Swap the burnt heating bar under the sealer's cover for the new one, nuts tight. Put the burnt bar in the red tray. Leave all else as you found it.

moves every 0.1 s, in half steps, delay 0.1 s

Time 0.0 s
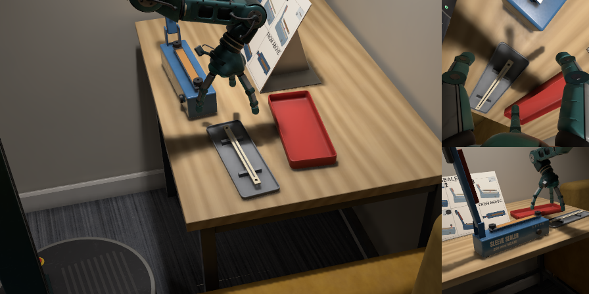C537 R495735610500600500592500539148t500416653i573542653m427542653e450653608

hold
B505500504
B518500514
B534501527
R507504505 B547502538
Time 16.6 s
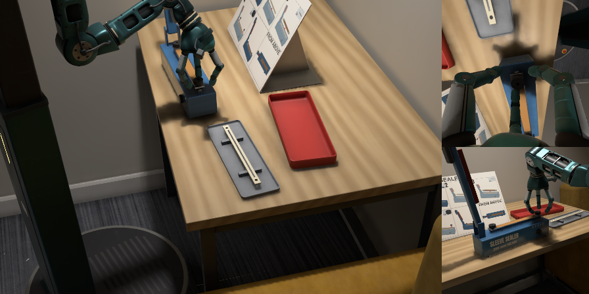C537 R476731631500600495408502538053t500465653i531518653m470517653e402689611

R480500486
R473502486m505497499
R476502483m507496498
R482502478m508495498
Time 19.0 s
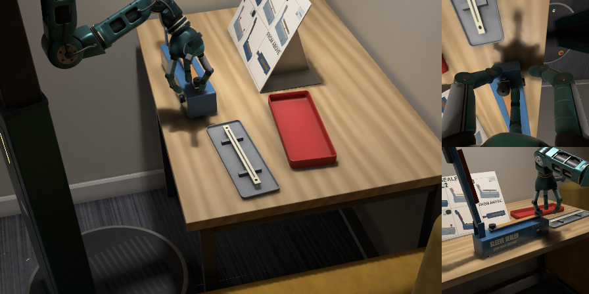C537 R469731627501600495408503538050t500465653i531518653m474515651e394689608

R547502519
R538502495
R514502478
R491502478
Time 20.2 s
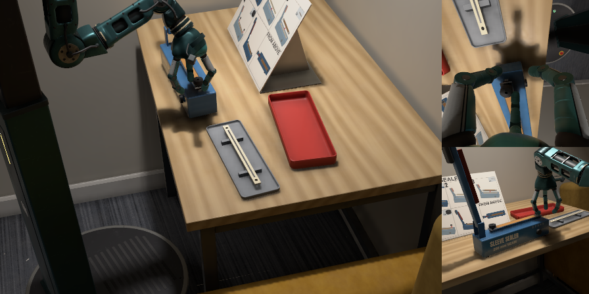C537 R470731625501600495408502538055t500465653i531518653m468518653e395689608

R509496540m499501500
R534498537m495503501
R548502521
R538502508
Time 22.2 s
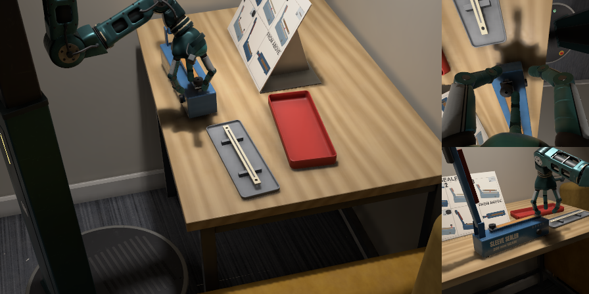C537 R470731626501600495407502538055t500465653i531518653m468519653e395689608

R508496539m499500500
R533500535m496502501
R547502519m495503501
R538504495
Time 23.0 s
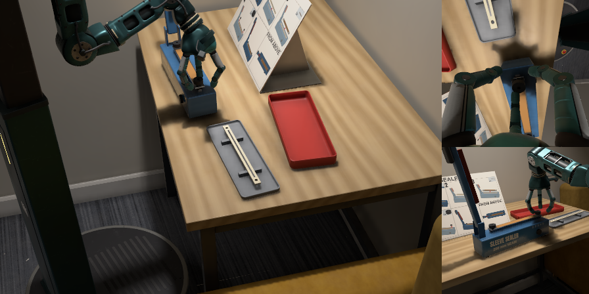C537 R476731629501600495408502538057t500465653i531518653m465520653e401689611

R476502483
R482502478m508495498
R486500476m510495498
R484498486m511494498
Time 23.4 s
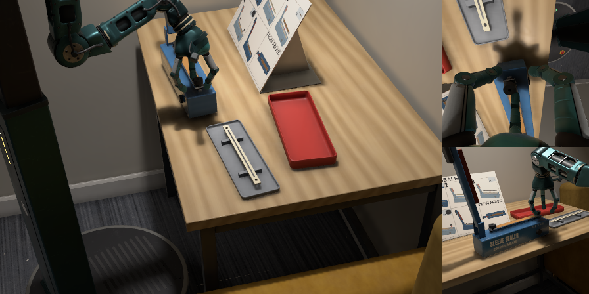C537 R471731627500600495408502538058t500465653i531518653m463521654e397689609

R483498502m512493497
R492496524
R509496540m499501500
R534500537m496503502
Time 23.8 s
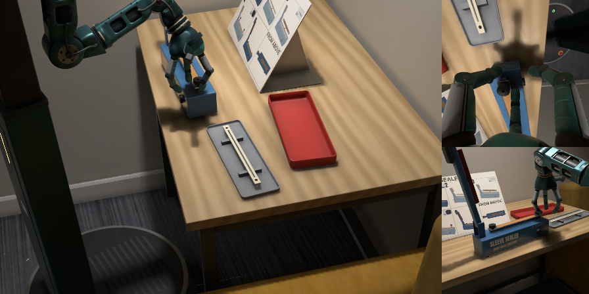C537 R469731627501600495408502538050t500465653i531518653m474515651e395689608

R547502519m495503502
R538504495
R514502478
R491502478
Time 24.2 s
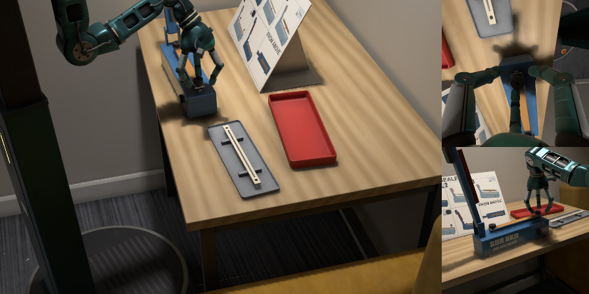C537 R476731631500600494408502538053t500465653i531518653m470517653e402689612

R480500486
R473502486m505497499
R476500483m507496498
R482500478m508495498
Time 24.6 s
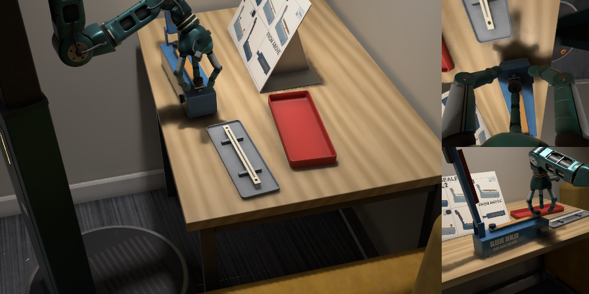C537 R474731629501600495408502538058t500465653i531518653m464521654e399689610

R487500478m510495498
R484498486m511494497
R482498500m512493497
R492496524
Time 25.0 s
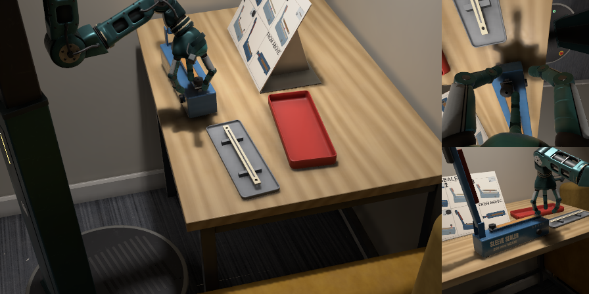C537 R470731626500600495407502538056t500465653i531518653m467519653e395689608

R509498540m499500501
R534500537m496502502
R547502519m495503502
R538502495
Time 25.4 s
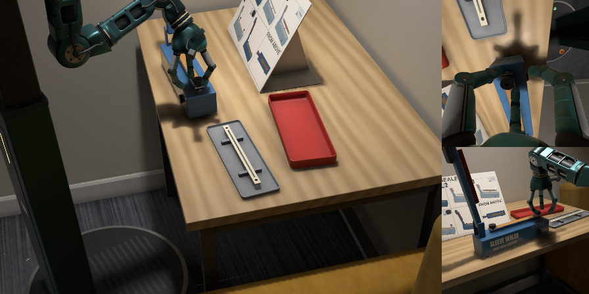C537 R471731631501600495408503538051t500465653i531518653m473516652e399689609

R514502478m498501500
R491502478
R480500486
R473502486m505497499
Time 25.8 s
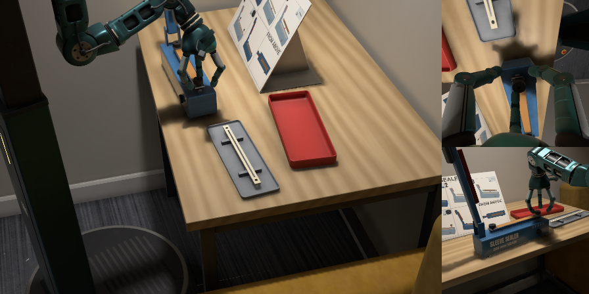C537 R476731629501600495408502538057t500465653i531518653m465520653e401689611

R474500484m507496499
R482500478m508495498
R487500478m510494498
R485500487m511494498
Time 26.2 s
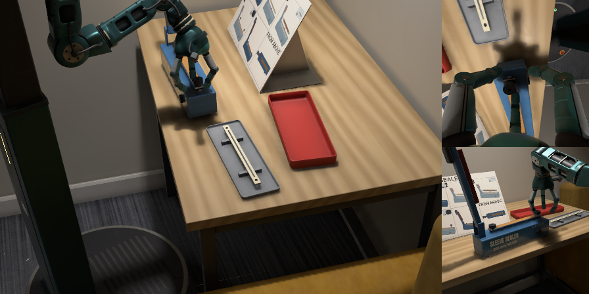C537 R471731627500600495408502538058t500465653i531518653m464521653e397689609

R482498500m512493498
R492496524m509495498
R509496540m499500500
R533500535m496503501
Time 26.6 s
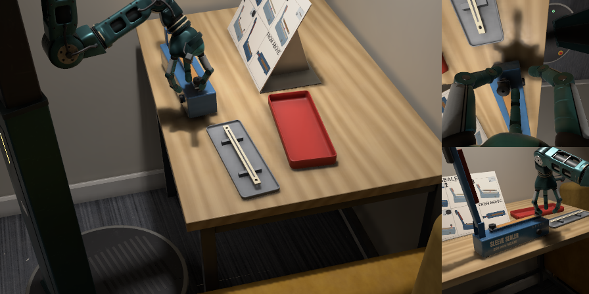C537 R469731627501600495408503538050t500465653i531518653m474515651e395689608

R547502519
R538504495m496502501
R514502478
R491502478
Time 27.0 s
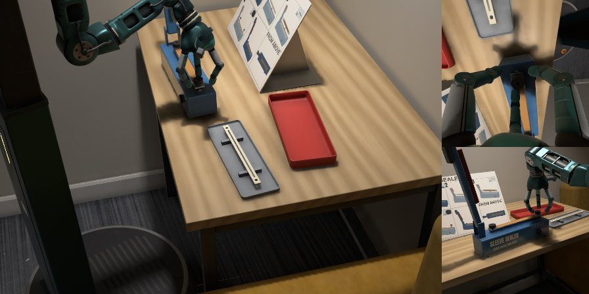C537 R476731632500600494408502538053t500465653i531518653m471517652e403689612

R480500486
R473502486m505497499
R474500484m507496499
R482500478m508495498
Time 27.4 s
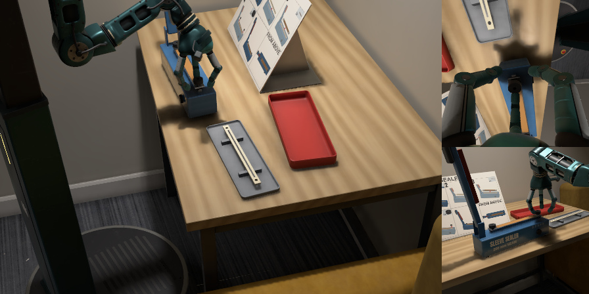C537 R474731629501600495408502538058t500465653i531518653m464521653e399689610

R489500477m510494498
R485498487m511494498
R483498502m512493497
R492496524m509495498
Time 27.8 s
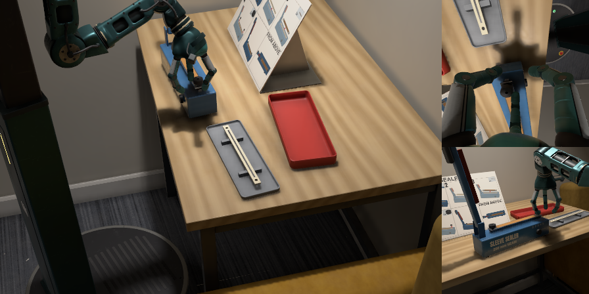C537 R470731626500600495407502538055t500465653i531518653m467519653e395689608

R508498539m499500500
R533500535m496503501
R548502521
R538500508m496502501
